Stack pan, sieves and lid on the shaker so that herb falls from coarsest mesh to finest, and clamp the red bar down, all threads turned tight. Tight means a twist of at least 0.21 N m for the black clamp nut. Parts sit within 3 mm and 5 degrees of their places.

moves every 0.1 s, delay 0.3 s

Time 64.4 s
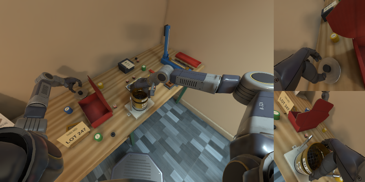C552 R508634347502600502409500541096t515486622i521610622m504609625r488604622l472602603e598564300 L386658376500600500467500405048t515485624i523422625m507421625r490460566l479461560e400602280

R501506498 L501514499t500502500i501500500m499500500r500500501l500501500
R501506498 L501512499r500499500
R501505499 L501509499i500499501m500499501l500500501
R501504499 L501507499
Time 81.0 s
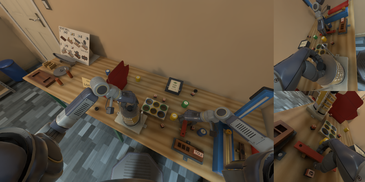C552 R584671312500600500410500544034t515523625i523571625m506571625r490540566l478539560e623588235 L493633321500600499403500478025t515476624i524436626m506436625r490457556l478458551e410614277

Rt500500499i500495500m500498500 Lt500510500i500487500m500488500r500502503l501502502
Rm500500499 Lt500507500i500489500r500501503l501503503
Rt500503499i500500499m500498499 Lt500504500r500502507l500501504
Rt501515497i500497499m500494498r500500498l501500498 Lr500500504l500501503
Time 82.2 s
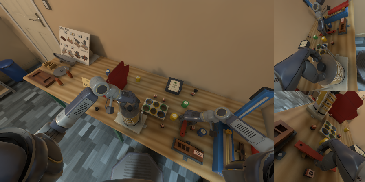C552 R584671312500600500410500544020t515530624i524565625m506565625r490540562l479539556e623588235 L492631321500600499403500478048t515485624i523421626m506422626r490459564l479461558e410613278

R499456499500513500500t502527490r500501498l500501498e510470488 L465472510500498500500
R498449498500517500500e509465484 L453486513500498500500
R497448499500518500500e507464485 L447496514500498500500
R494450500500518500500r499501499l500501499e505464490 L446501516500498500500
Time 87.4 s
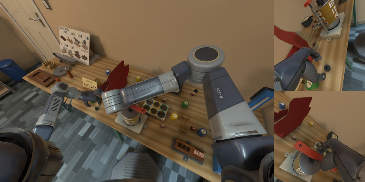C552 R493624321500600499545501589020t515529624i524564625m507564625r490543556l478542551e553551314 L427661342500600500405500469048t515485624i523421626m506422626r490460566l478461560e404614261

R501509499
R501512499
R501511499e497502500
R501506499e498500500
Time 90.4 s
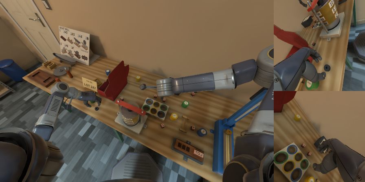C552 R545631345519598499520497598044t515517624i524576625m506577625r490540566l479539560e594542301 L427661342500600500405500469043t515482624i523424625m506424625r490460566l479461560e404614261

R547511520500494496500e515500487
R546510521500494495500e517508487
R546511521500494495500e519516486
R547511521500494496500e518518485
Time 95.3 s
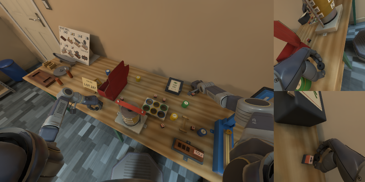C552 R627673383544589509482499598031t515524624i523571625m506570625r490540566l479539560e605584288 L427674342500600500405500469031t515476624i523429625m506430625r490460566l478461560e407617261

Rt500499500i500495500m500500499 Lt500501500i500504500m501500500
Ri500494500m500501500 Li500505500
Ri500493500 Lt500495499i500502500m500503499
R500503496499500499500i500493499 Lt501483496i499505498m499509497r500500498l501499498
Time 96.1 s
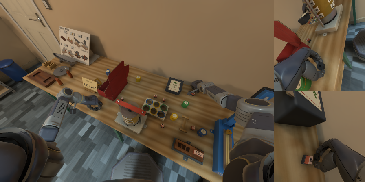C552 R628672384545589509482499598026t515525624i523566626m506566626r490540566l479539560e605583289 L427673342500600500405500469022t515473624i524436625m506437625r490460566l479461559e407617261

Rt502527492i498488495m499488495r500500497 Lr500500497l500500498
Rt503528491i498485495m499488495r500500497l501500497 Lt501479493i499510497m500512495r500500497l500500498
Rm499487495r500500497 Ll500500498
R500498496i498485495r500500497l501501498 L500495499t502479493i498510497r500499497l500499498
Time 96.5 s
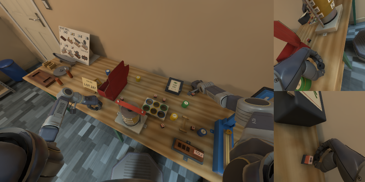C552 R628672383545589509482499598022t515526624i523563626m506564625r490540566l479539559e605583289 L427673342500600500405500469021t515472624i524436625m506437625r490460562l479460556e407617261

R500491496499499500500r500500497l501500498 L500487499t502478493l500499498
R500482497500494500500t503523492i498487496m500489496r500500497l500500498e512487494 L500475499i498511497m499513495
R500475497500489501500t503518494i498489496m501493497l500500498 L500462499t502477493r500499499l500499499
R499472496500485500500r500501497l500500498 L500453499t502476492l500499499e486488504
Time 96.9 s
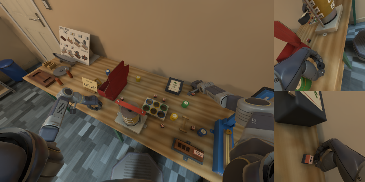C552 R627672383545589509482500598020t515528624i523562625m505563625r490540562l479540556e606583288 L427673342500600500405500469020t515472624i524436625m507437625r490460559l479460553e407617261

R497471495500482500500t503517495i498488496l500501498 L500448499i498511496r499499499e484484507
R494474494500481500500l500501498 L500447499499501499500t502473490i498513495m499515493r499499499e485484509
R489478492500481500500t504520493i498486495m500491496r499501498 L500447499r500498499e486483511
R484483488500481500500t504523492i498485495m499490495l500501499 L503448499500501500500e486482512
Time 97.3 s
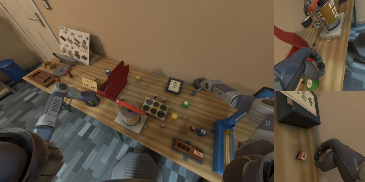C552 R627663382543589515468500595019t514529624i524563626m506562625r490540559l479540554e612578283 L427658342500600500405500469020t515472624i524437625m506437625r490459557l478459551e403614261

R480486485500481500500t504521493i498486495m499491496r500501499l500501499 L508449498t503473490e488482513
R478490483500481500500t504523492i497485495m500490495r500502499 L518453496e492485515
R477491483500481500500t504525491i497484495m500489495 L530460495500501500500e496489516
R476492483500482500500i497484494 L540470494e501493517
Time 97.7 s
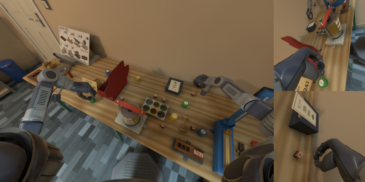C552 R623654380537589526443500582019t515529624i524563625m506562625r490542556l478541552e618580274 L427635342500600500405500470019t515471624i525437625m505438625r490457556l478458551e397607265

R476492483500482500500 L547481492e505498516
R476491483499482500500t505522492i497486494m500490495 L550488492e509501517
R476491483499482500500t505524491i497485494 L552492492500501499500e510501518
R476491483500481500500t505522492i497486495 L552494491
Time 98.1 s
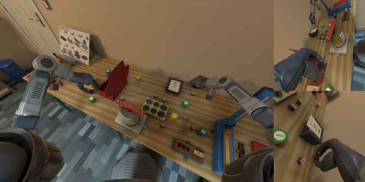C552 R612650373529589536422500563018t514529624i525562626m506562625r490543555l478542551e621582266 L439617340499600500404500471019t515471624i525437625m505438625r490457556l478458551e395602271

R476492483500481501500t504519494i497487496m500492496 L551494491
R476492483500482501500t504517495i497488496 L551494491
R477491484500482500500t504520494i497486495e501497501 L552493492500501500500
R477492484499482500500t503517495i498487496m499493497e501494503 L550493492
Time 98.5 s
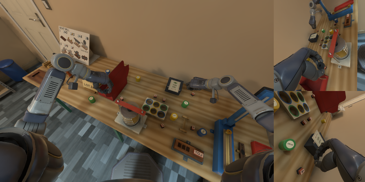C552 R601646366518589542408500539018t515529624i525563625m506562625r490543555l478542551e622583262 L462613337500600500404500472019t515471624i525437625m505438625r490457556l478458551e399602279

R478494485499482500500 L547494492
R479500486500483500500 L540495493i496514495e517492523
R481508487500486500500 L528496494
R486515490500491500500 L516497496
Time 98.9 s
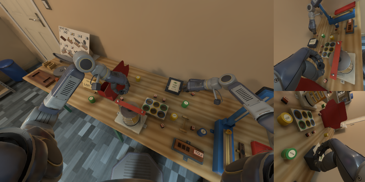C552 R590643360506589545401500512019t516529624i524563626m506562625r490543555l478542551e622582262 L484610333499600500404499473019t515471624i525437625m505438625r490457556l478458551e406600291

R493518495500496500500
R497515498
R499507499499500500500 L498500500500501499500
L499500499
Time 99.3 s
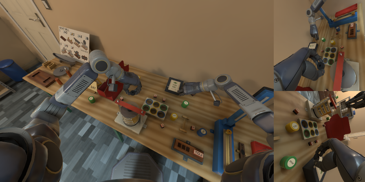C552 R582646355496589545400500492019t516529624i525563626m505562625r490543555l478542551e621585263 L497609331499600500404499473019t515471624i523436625m505438625r490457556l478458551e412597298

hold
hold
hold
hold
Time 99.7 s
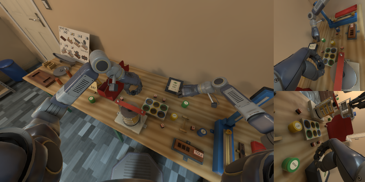C552 R582650354496590544400500490019t516529624i525563626m505562625r490543555l478542551e619587263 L498609331500600500403500474019t515471624i523436625m505438625r490457556l478458551e413598298

hold
L498500499
hold
L499499499
hold
Ri497487495m501494497
B499507494
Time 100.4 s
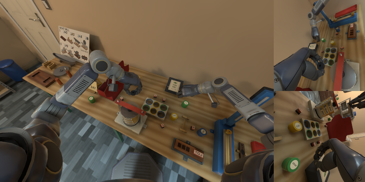C552 R582650354496590544400500491019t516529624i525563626m505562625r490543555l478542551e619587263 L498609331500600500403500474019t515471624i523436625m505438625r490457556l478458551e412598298

B497518485
B495530474
B493541465
B492551457
Lt501473490m501513494 B492558451
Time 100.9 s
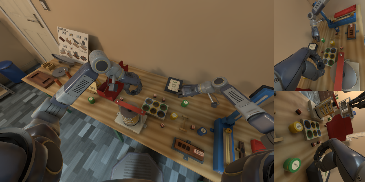C553 R581650354495590544400499491019t516528624i524563625m507562624r490543555l478542551e617587263 L497609331500600500403500474019t515471624i523436625m505438625r490457556l478458551e410598298

B492561447
B491562446
B491561447
B492557451
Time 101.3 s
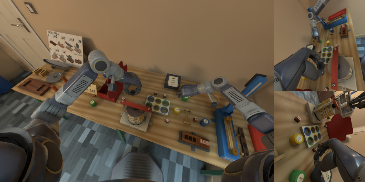C552 R581650355496590544400500491019t516528624i524563625m507562624r490543555l478542551e619587264 L497609331500600500403500474019t515471624i523436625m505438625r490457556l478458551e412598298

B493551456
B494542464
B495531473
B497518484
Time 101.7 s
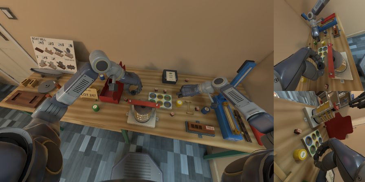C552 R582650355496590544400500491019t516528624i524563625m507562624r490543555l478542551e620587264 L498609331500600500403500474019t514471624i523436625m506438625r490457556l478458551e413598299

B499507494
hold
hold
hold
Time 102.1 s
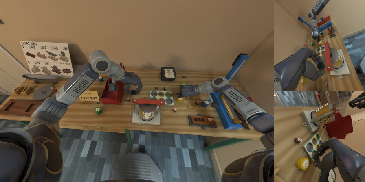C552 R583650355496590544400500491019t516528624i524563625m507562624r490543555l478542551e621587264 L498609331501600500403501474019t514471624i523437625m506438625r490457556l478458551e414598298

hold
hold
hold
Lt503473490
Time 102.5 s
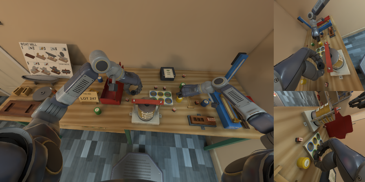C552 R582650354495590544400500491019t516528624i524563625m507562624r490543555l478542551e619587263 L497609331500600500403500474019t514471624i523436625m506438625r490457556l478458551e412598298

hold
hold
R494494496 L501507499
R488488492 L502514499
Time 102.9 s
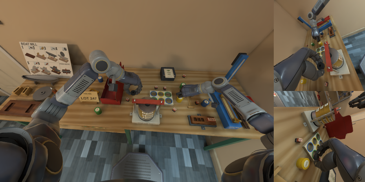C552 R582650354496590544400500491019t516528624i524563625m507562624r490543555l478542551e620587263 L498609331500600500403500474019t514471624i523436625m506438625r490457556l478458551e413598298

R480480487 L502516499
R474473483499500499500 L502515498
R469469481e509481495 L502509498500499500500
R467467480e508480497
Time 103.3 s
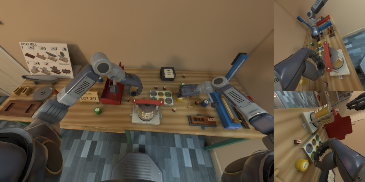C552 R580648353496590544400500491019t516528624i524563625m507562624r490543555l478542551e620586262 L498612331500600500403500474019t514471624i523436625m506438625r490457556l478458551e413599297

R467466479499500500500e507479498 L499500499
R466466479e506478501
R466467479499500500500
R466467479
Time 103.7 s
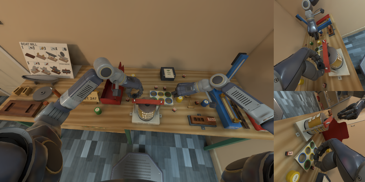C552 R567635346497590544400501491019t516528624i524563625m507562624r490543555l478542551e624579259 L499616331500600500404500473019t514471624i523436625m506438625r490457556l478458551e413602295

R466466479499500500500 L500499499
R467468479e498474513
R469480481499500499500e498478513
R472493483e496485514
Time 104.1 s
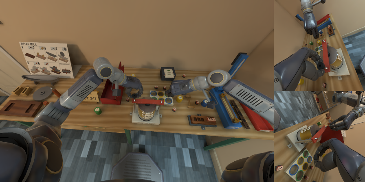C552 R553620337497591542400501491019t516528624i524563625m507562624r490543555l478542551e626569260 L499616331500600499404500473019t514471624i523436625m506438625r490457556l478458551e413602295

R482506489t503519494m500495498 Le499498501
R493513495
R499509498i497487495
hold
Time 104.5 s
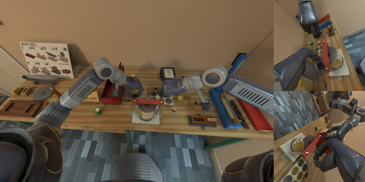C552 R540612329499591541400503491019t516528624i524563625m507562624r490543555l478542551e626560265 L499616331500600500404500473019t514471624i523436625m506438625r490457556l478458551e414602296

R500500499
Lt504473490
hold
hold
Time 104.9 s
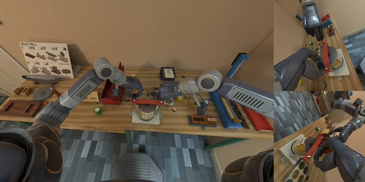C552 R538616328498591541400502491019t516528624i524563625m507562625r490543555l478542551e625561265 L499616331500600500404500473019t514471624i523436625m506438625r490457556l478458551e413601295

R501504498501500501500 L499504499
R502509497502500502500 L499509499501500501500
R501510497502500502500 L500510499
R500509498 L500509499
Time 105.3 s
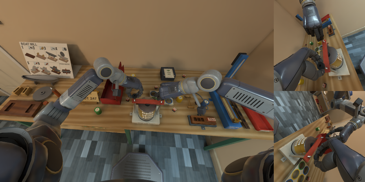C552 R538616328498591541400502491019t516528624i524563625m507562625r490543555l478542551e625561266 L499616331500600500404500473019t515471624i523436625m506438625r490457556l478458551e413602295

R499508499 L499509499
R499508499 L499508499
R500508499t504521493i498486495m500493498
Rt506524492i498485495m500492497
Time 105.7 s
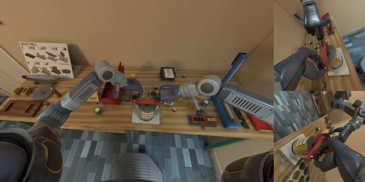C552 R538620327496590543400500491019t515528624i524563625m507562625r490543555l478542551e626565263 L499620331499600500404499473019t515471624i523436625m506438625r490457556l478458551e413604294

Rt508527490i497484494m500490496
hold
hold
hold
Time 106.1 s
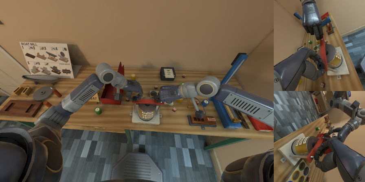C552 R538620328496590544400500491018t512529623i524562625m506562625r490543555l478542551e626566263 L499623332499600500404500473019t515471624i523436625m506438625r490457556l478458551e414605293

hold
L501500500
Rt510526490
L500499500
hold
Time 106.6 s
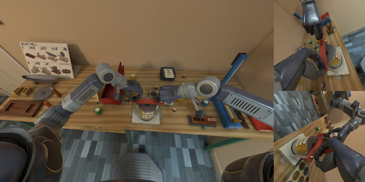C552 R538620328496590544400500491018t512529623i523562625m506562625r490543555l478542551e626566263 L499623332499600500404499473019t515471624i523436625m506438625r490457556l478458551e414605293

hold
R501501498
R501495498 Lt502473490
R500490499
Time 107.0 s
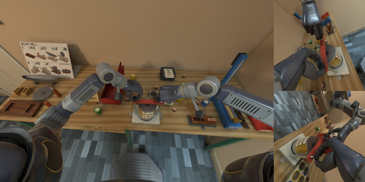C552 R538620328496590544400500491018t513529623i523562625m506562624r490543555l478542551e626566263 L499623332499600500404499473019t515471624i523436625m506438625r490457556l478458551e414605293

R500486499t505523493i498484495m499492497
R499491498t502518494i498486495m499495498
Rt500518494
R499499499t500517495i498485495m500495498
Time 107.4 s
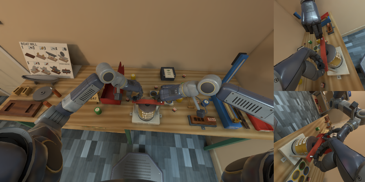C552 R538618327496590543400500491019t519529624i523563625m507561624r490543555l478542551e626565263 L499623331499600500404499473019t515472624i523436625m506438625r490457556l478458551e414605293

Rt500517495
hold
R500500499
R500502499
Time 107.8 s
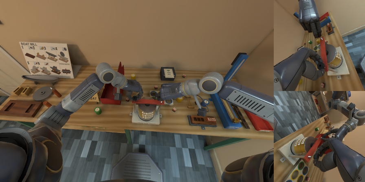C552 R538616327496590543400500491019t519529624i523564626m506561625r490543555l478542551e626564263 L499622331499600500404499473019t515472624i523436625m506438625r490457556l478458551e414605293

R499506498501500500500t500519494
R499509498502500500500
R499509499e500503500
R499508499
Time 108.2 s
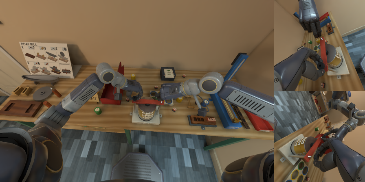C552 R538616327496590543400500491019t518528624i523563625m506561625r490543555l478542551e626564263 L499622331499600500404499473019t515471624i523436625m506438625r490457556l478458551e414605293

R499508499
R500507499t504519494m500493497
R500505499t505522493i498485495m500491497
Rt506524491i498484494m500490496 Lt501473490
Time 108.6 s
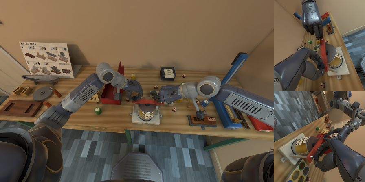C552 R538620327496589545400500491019t515529624i523563625m506562625r490543555l478542551e626565263 L499622331499600500404499473019t515471624i523436625m506438625r490457556l478458551e413605293

Rt506526491i498483494
Rt506527490i497481493m500488495
R501501498501499501500
R502501497503499503500
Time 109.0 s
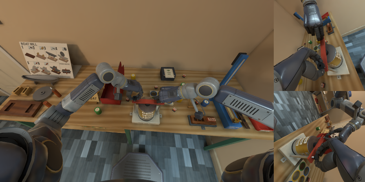C552 R538621327496589545400500491018t514529624i523562625m506562625r490543555l478542551e626567263 L499622331499600500404499473019t515471624i523436625m506438625r490457556l478458551e414605293

R503502497506499506500
R503502496509498509500
R504502495512498510500
R504501495513498511500
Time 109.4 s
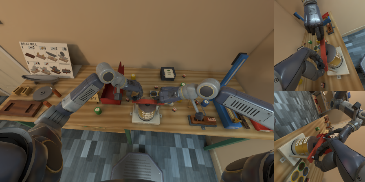C552 R538621327494588547401498490018t514529624i524562626m507562625r490543555l478542551e626568260 L499622331499600500404499473019t514471624i523436625m506438625r490457556l478458551e414605293

R503501496511498510500e491533465
R503500497508498507500e491523476
R502499498505499504500t506524492i497483494m499489495
Rt505520494i498485495m499491496
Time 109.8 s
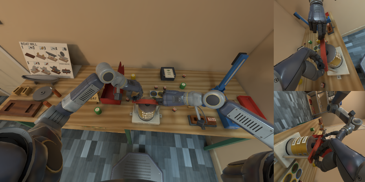C552 R539622326480577560402486486018t515529624i523562626m507562625r490543555l478542551e625583245 L499622331499600500404499473019t514471624i523436625m506438625r490457556l478458551e414605293

Rt505523492i497483494m499490495
Rt504519494i498485494m500492496
hold
R500501499t503519494m500492497
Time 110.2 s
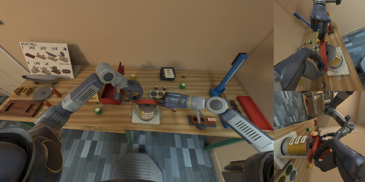C552 R539622326473570566404480482018t516529624i523563626m506562625r490543555l478542551e623591237 L499622332499600500404499473019t514471624i523436625m506438625r490457556l478458551e414605293

R500502498t503522493i497483494m500491496
R500503498t503525491m500490495
R500503499t503522492i497484494m500491496
Rt504525491i497482493m499489495
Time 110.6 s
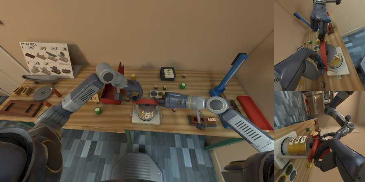C552 R539622326473570566404480483018t517529624i524562626m506562625r490543555l478542551e623591238 L499623331499600500404499473019t514471624i523436625m506438625r490457556l478458551e414605293

Rt504521493i498484494m499490496
Rt505524492i498483494m499488495
Rt505526490i498481493m500487494
hold
